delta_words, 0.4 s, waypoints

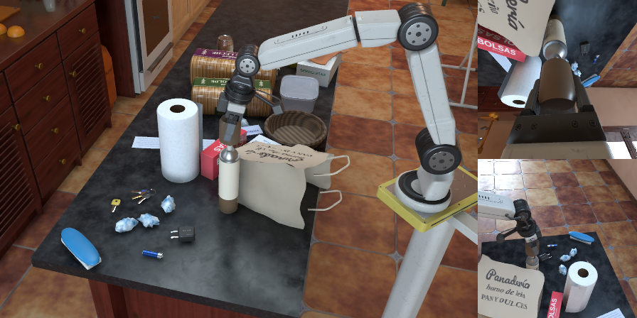R -2 665 958, -21 98 1, -3 0 -100, 46. Camera 929, 2 62 79, 100 -3 0

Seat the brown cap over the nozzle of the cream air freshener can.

R right 1 down 28 away 3 close 6
